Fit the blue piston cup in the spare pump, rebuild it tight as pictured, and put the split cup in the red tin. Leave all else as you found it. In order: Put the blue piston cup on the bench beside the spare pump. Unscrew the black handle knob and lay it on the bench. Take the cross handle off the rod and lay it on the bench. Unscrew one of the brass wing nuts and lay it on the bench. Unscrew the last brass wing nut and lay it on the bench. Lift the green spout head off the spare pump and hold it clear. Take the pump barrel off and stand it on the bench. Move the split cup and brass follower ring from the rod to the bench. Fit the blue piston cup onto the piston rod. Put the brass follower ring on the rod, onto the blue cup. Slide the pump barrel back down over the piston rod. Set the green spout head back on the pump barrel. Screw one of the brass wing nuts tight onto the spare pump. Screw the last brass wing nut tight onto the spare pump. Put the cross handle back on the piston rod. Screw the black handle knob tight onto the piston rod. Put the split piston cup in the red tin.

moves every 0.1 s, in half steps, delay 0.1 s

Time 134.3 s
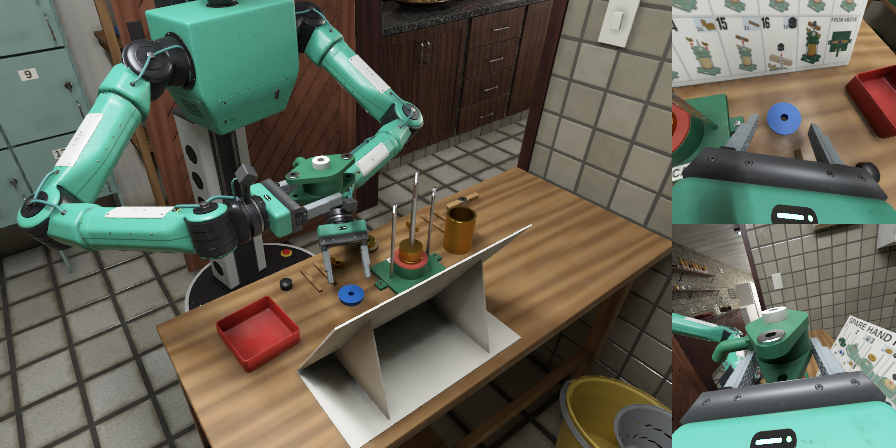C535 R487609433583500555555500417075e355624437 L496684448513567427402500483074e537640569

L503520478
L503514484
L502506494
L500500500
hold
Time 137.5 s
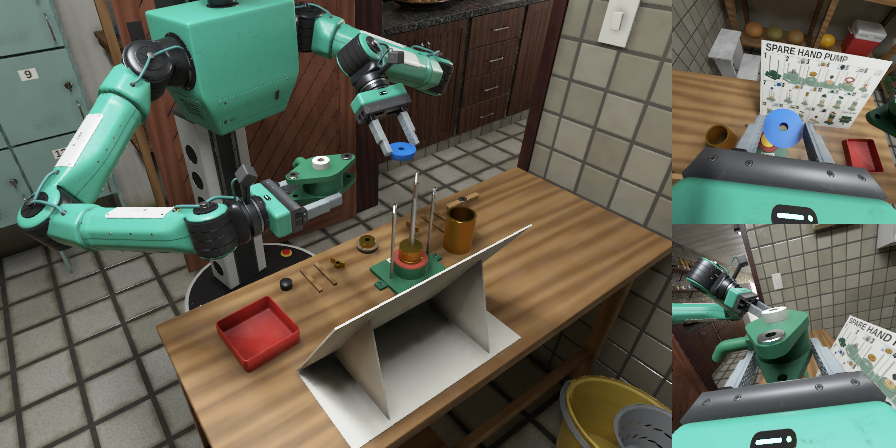C535 R487609433583500555555500417075e355625437 L527611466538567436414500449056e556607572

L520538499
L504528504
L500518504
L498516502
L500514502
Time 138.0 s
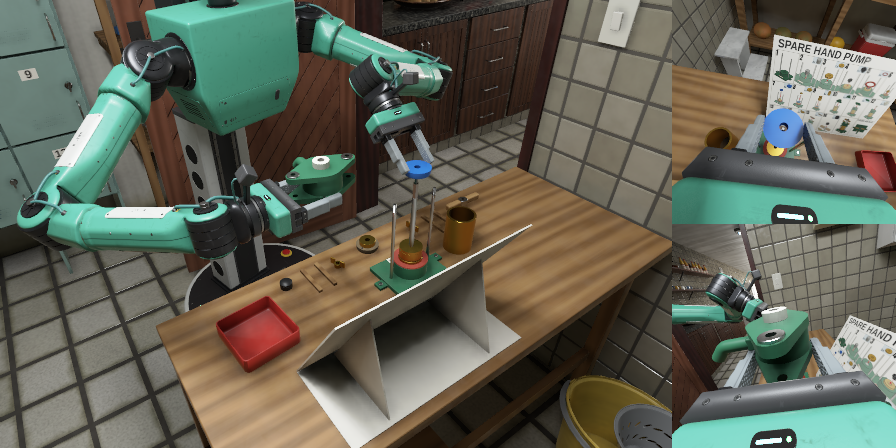C535 R486609433583500555555500417075e355625437 L533621464541567438416500445056e556611575

L500508504
L498502504
L498498504
hold
hold
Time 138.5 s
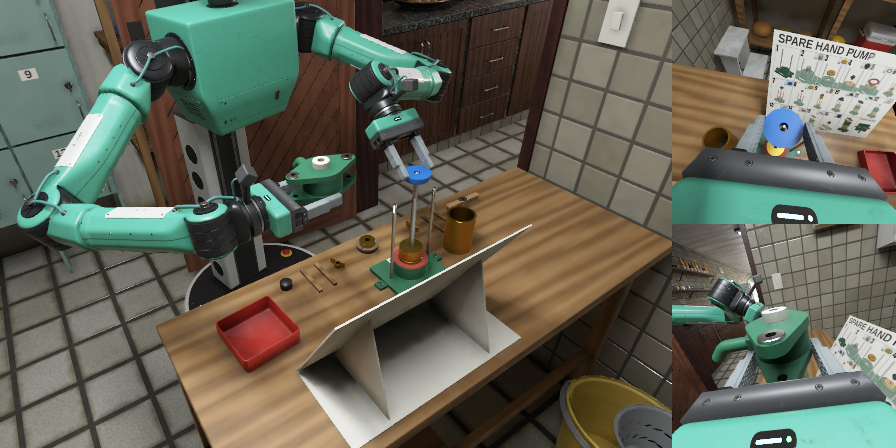C535 R486609433583500555555500417075e355625437 L533623464541567438416500445056e556612575

L498500504
L498504502
L498506500
L500508502
L500508504
L500508504
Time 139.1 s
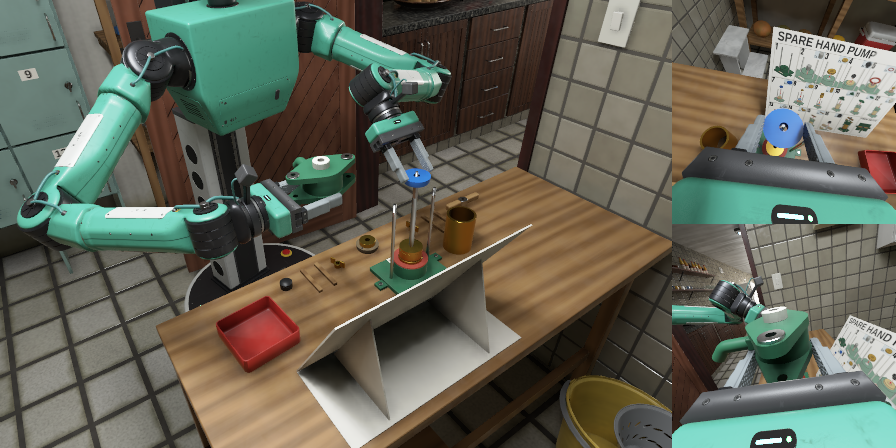C535 R487609433583500555555500417075e355625437 L533625463541567438416500445056e556613575

L498508504
L500498504
L500498504
hold
hold
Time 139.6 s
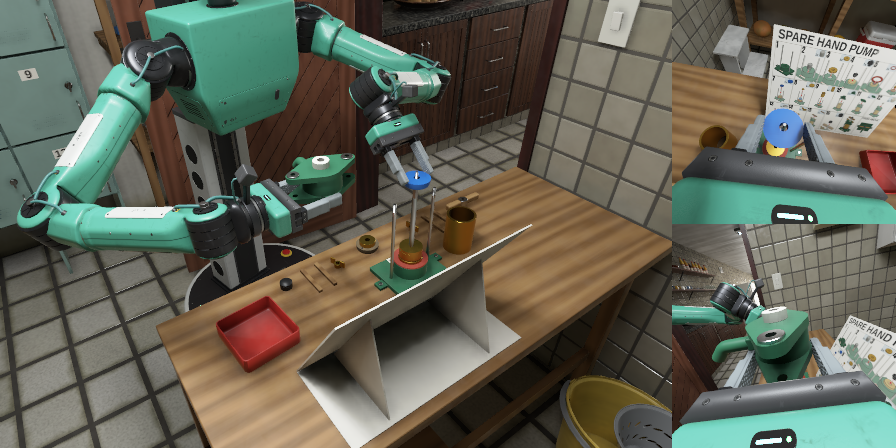C535 R487609433583500555555500417075e355625437 L533626463541567438416500445056e556614575

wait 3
L498496504
L498494504
L500496504
L500500504
L500504506
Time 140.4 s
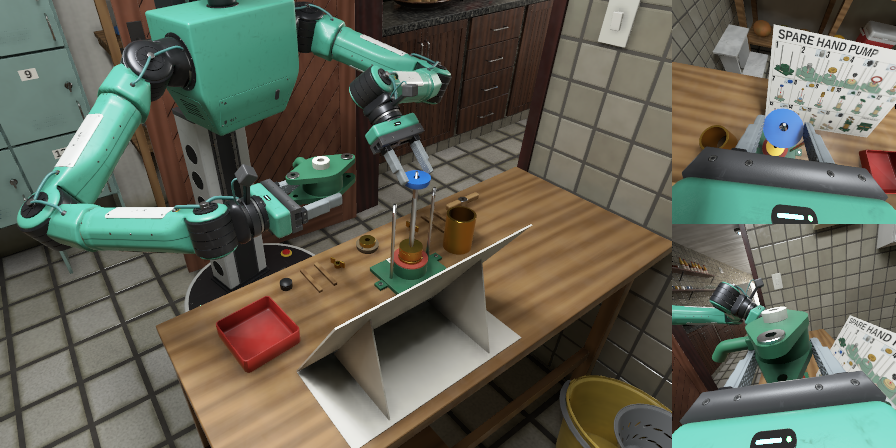C535 R486609433583500555555500417075e355625437 L533626463541567438416500445056e556613575

L498506504
L498504504
hold
L500498504
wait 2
L498510504
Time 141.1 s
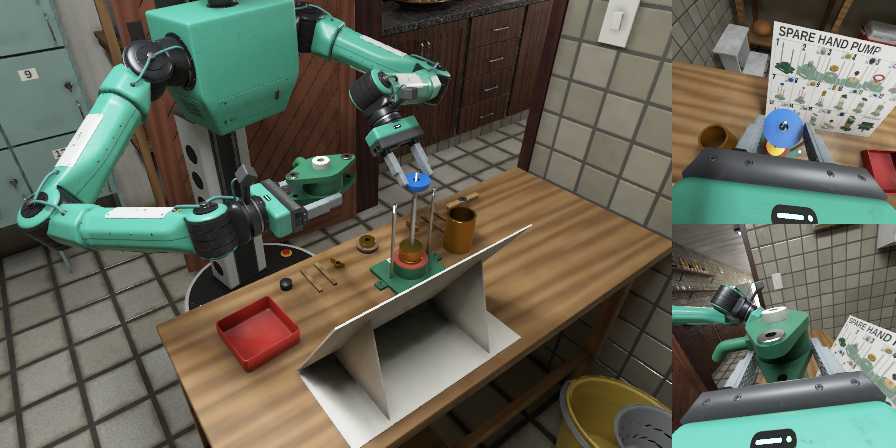C535 R487609433583500555555500417075e355625437 L533627464541567438416500445056e556614576

L498532504
L500556502
L500572502
L500580504
L500584504
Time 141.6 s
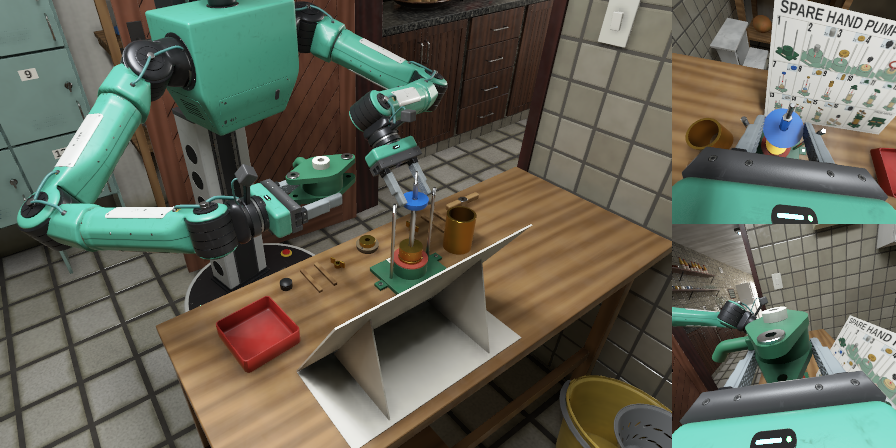C535 R487609433583500555555500417075e355625437 L533641464541567438416500445056e554620578

L500584504
L500580502
L500570502
L500552502
L498536504
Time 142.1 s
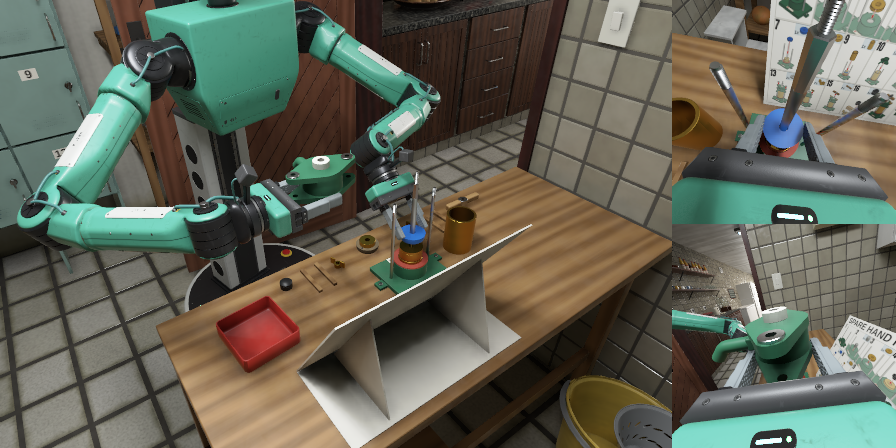C535 R487609433583500555555500417075e355625437 L533663463541567438416500445056e551630581

L498524504
L500512504
L500506504
hold
hold
hold
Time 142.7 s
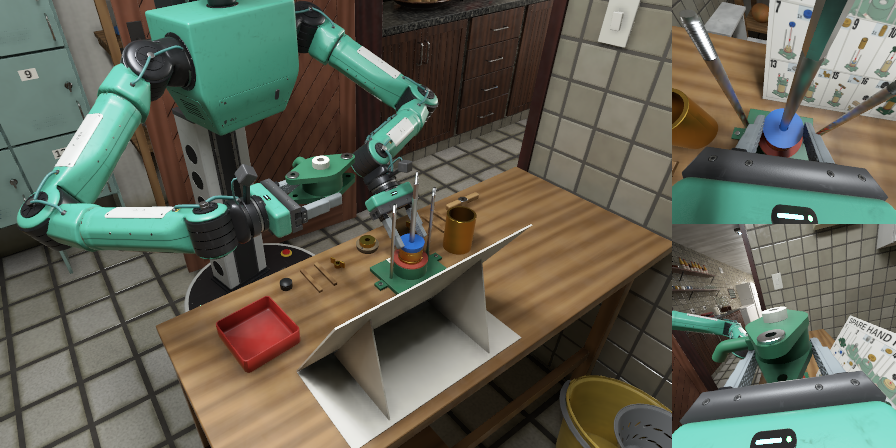C535 R486609433583500555555500417075e355625437 L533668464541566438416500445056e550633582

hold
L500500502
hold
hold
L500500502500498500518
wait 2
L498496504
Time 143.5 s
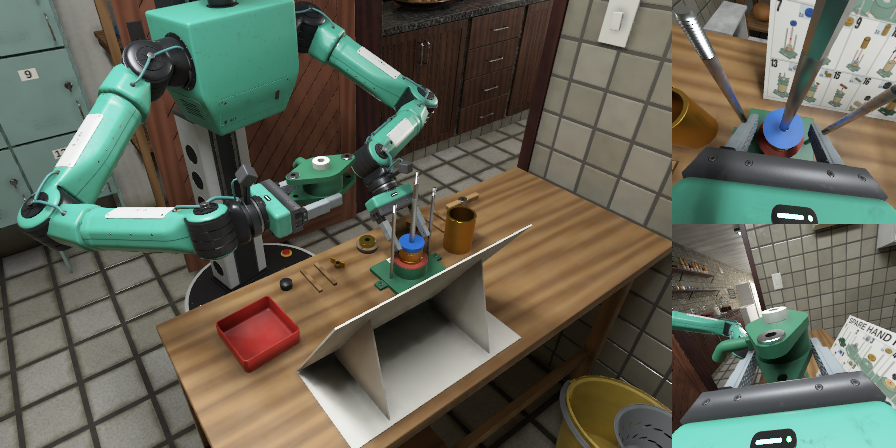C535 R487609433583500555555500417075e355625437 L533669463542567438417501444074e549633582

L494490508
L491484517
L485474525
L480466533
L472466544500502500486
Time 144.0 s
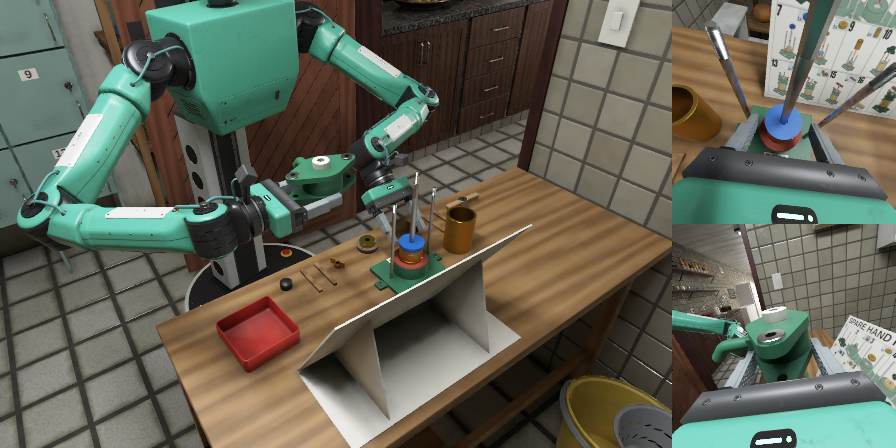C535 R487609433583500555555500417075e355625437 L531665467542567438417500445074e550632583

L461472558500504500500
L450494571500508500500
L440520578500512502500
L435538580500512502500e495532554
L435542582500514500500e491532555
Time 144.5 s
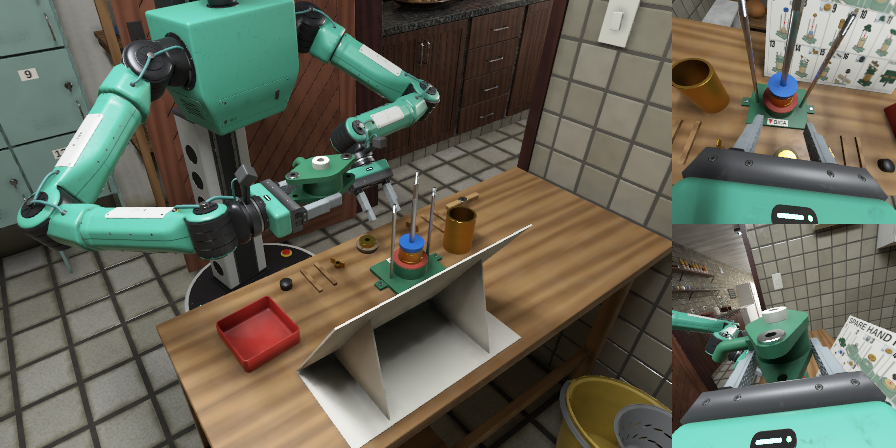C535 R486609433583500555555500417075e355625437 L516665487536567435412500452060e552635596

L440542574500514500500e491528551
L453538557500510500500
L470534532500506500500
L488530507500504500500
L500522494
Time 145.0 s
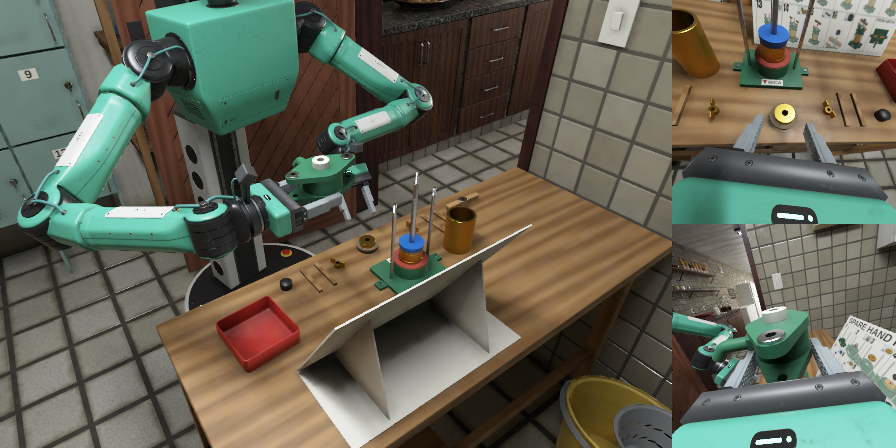C535 R486609433583500555555500417075e355625437 L505674499530567432409500459060e550641605

hold
hold
hold
L505510488
L512524471
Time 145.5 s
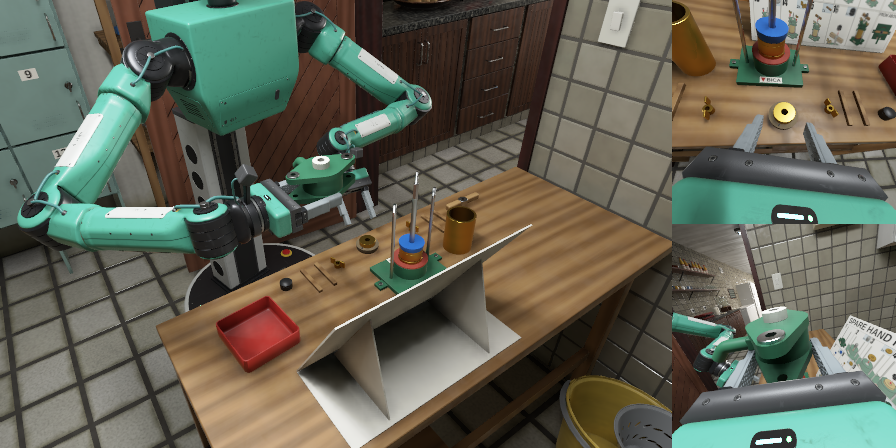C535 R487609433583500555555500417075e355625437 L505677497530567432409500460060e550642605

L516528465
L516528469
L513524475
L507516484
L504508492
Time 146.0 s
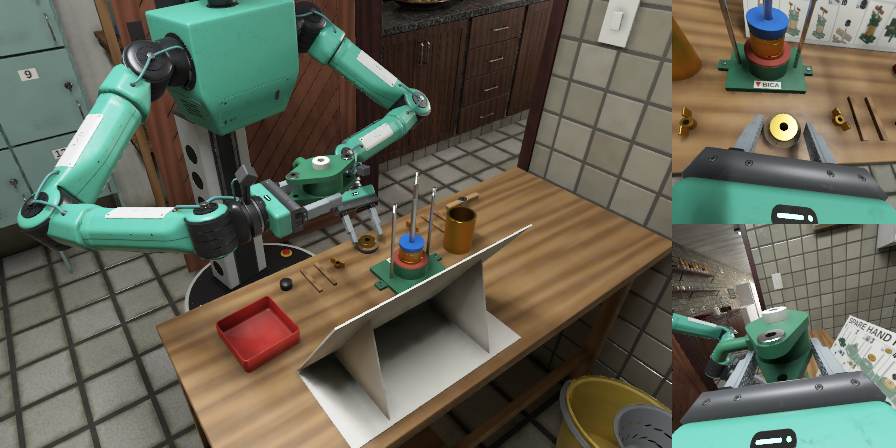C535 R487609433583500555555500417075e355625437 L509685488530567432409500459060e548643600

hold
hold
L500498504500500500470
hold
hold
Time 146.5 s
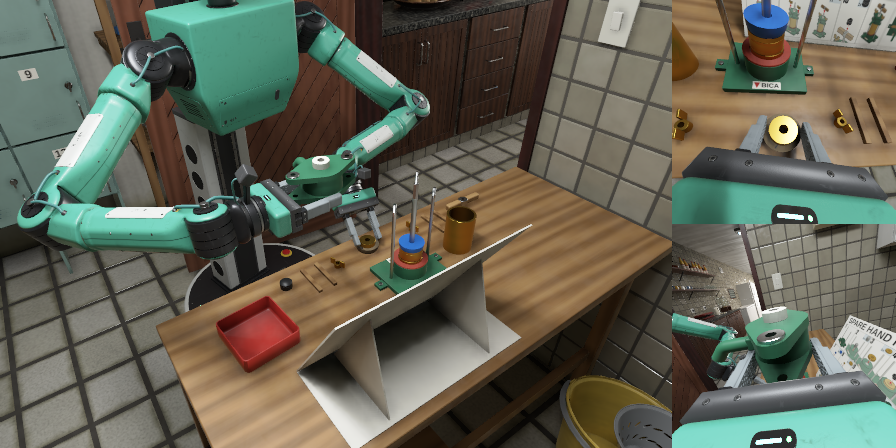C535 R486609433583500555555500417075e355625437 L509686487530567432409500460040e547643600

hold
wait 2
L500474502
L502448500
L508424496
L513406489500498500500
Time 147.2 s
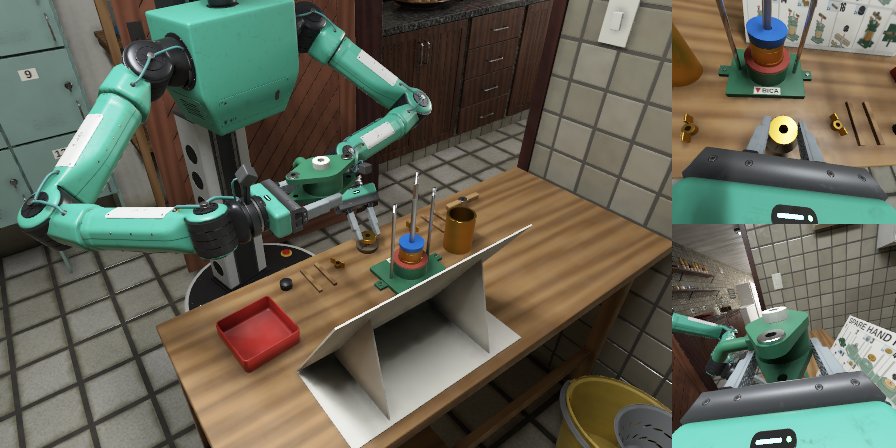C535 R487609433583500555555500417075e355625437 L510680487530567432409500460038e549641599

L517398483500496500500
L521396481500494500500
L523396479
L523398479498496500500
L523396481498494500500
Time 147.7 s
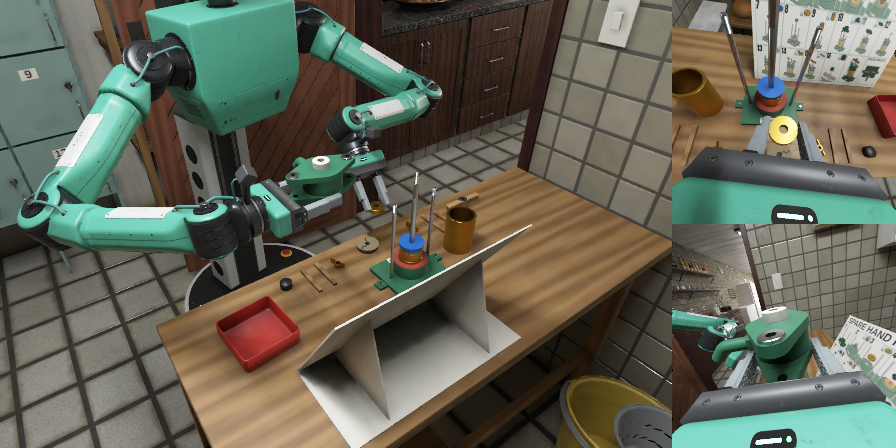C535 R487609433583500555555500417075e355625437 L515654482532568434410500457038e554629590

L525394481500494498500
L525396479500496498500
L523398479498496500500e504454466
L525398477498494500500
L527406476500494500500
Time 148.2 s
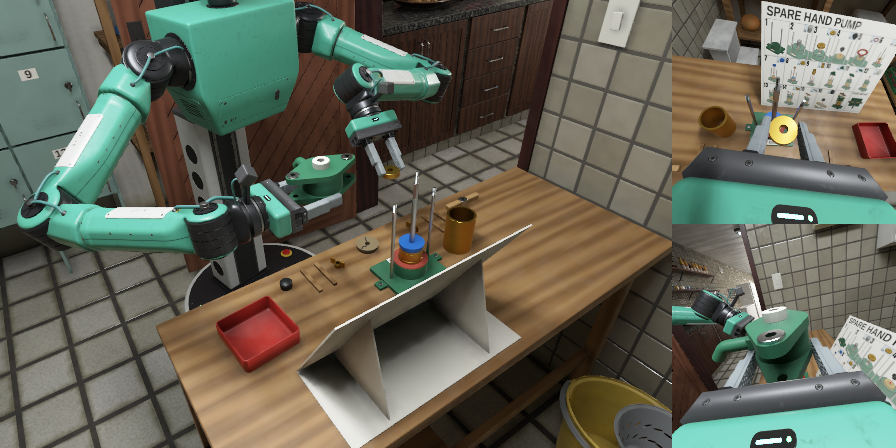C535 R487609433583500555555500417075e355625437 L522626475535567435412500453038e558614581

L529428474500494500500
L530456470498494500500
L534494470498492500500
L534526472498492498500
L523540481
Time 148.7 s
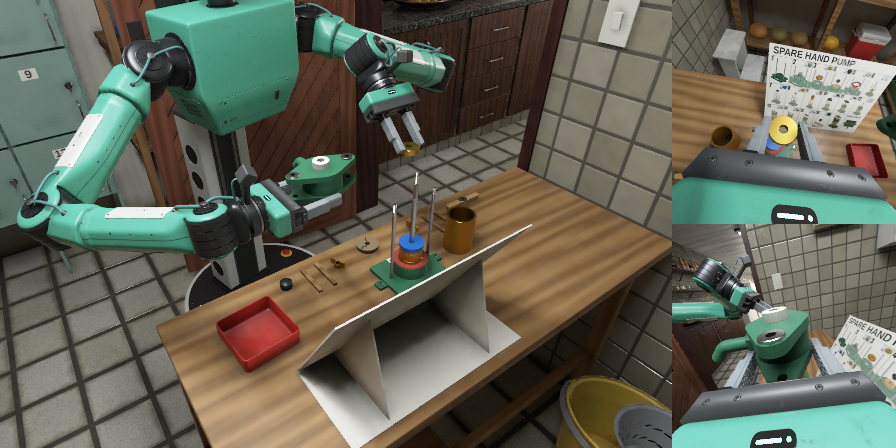C535 R486609433583500555555500417075e355625437 L530611466539567437415500447038e557605574

L510538493500498500500
L502530502
L500520504
L500512504
L498508504
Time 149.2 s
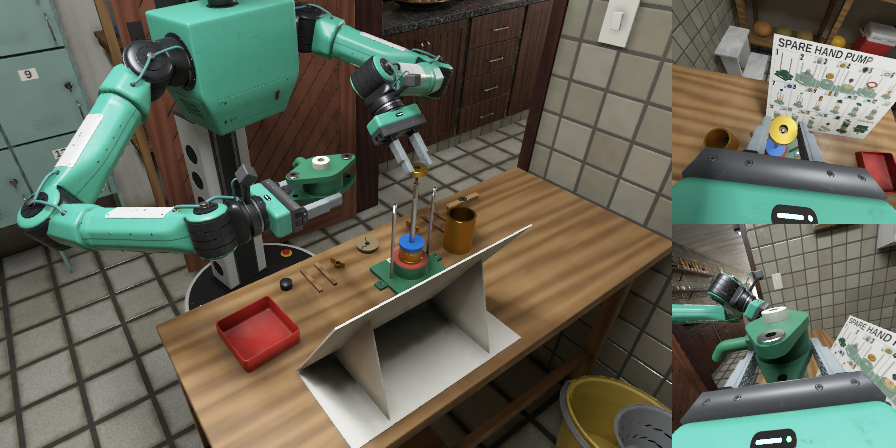C535 R486609433583500555555500417075e355625437 L534621463541567438417500445038e556610574

L498504504
L498502504
hold
hold
hold
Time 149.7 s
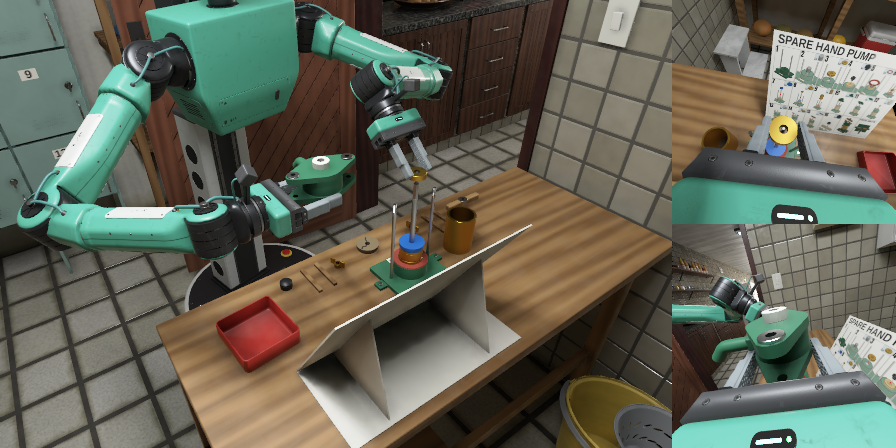C535 R487609433583500555555500417075e355625437 L534623463541567438417500445038e556611574

L500500504
L500504502
L500506502
L500506502
L500506504
L498506504
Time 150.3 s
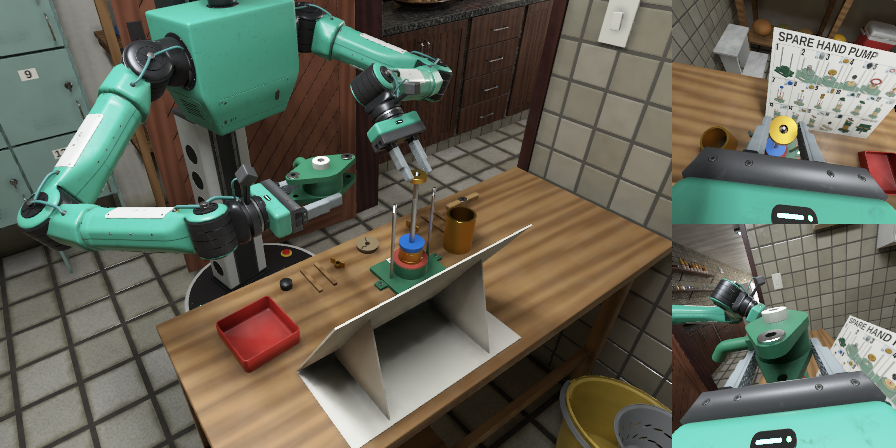C535 R487609433583500555555500417075e355625437 L534625463541567438417500445038e556611574

L498506504
L498506504
L500506504
L500506504
L500504504
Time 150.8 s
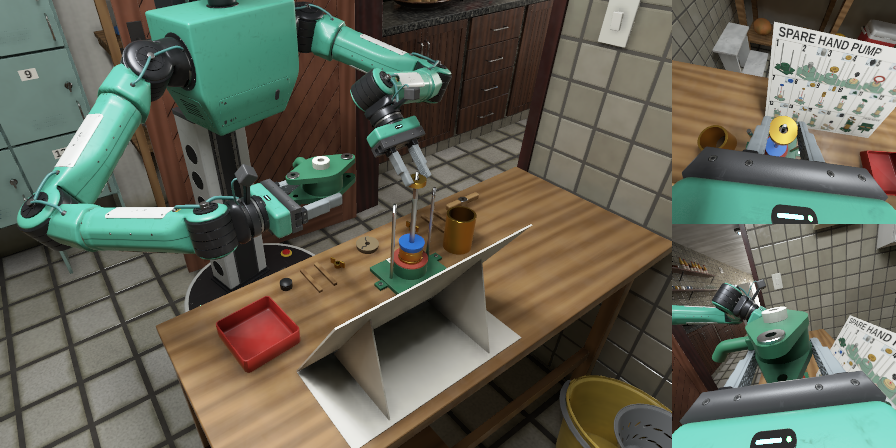C535 R487609433583500555555500417075e355625437 L534627463541567438416500445038e556613575

hold
hold
hold
L498516504
L498538504
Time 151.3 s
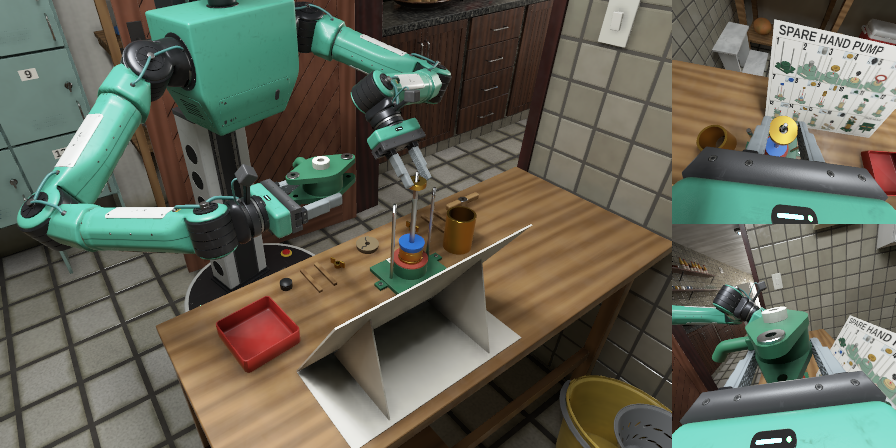C535 R487609433583500555555500417075e355625437 L534628463541567438417500445038e556613575

L500556504
L500568504
L500576504
L498574504
L498572504
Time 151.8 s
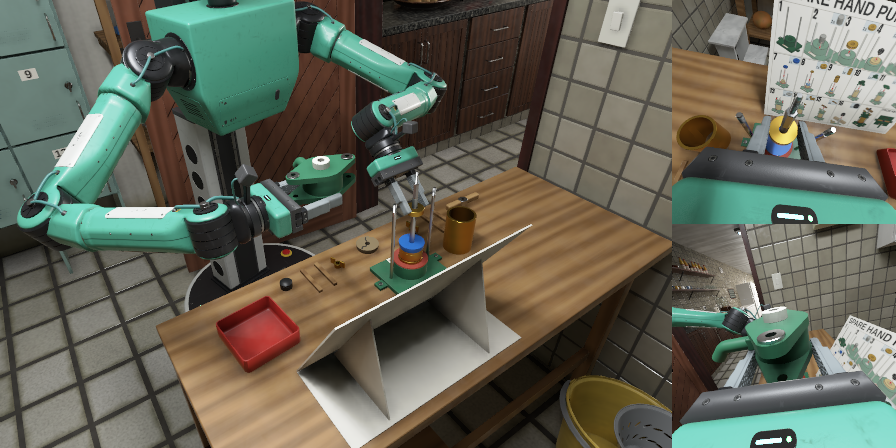C535 R487609433583500555555500417075e355625437 L534647463541567438417500445038e554621578

L500568506e485540511
L500556506
L500540504
L498524504
L498516504
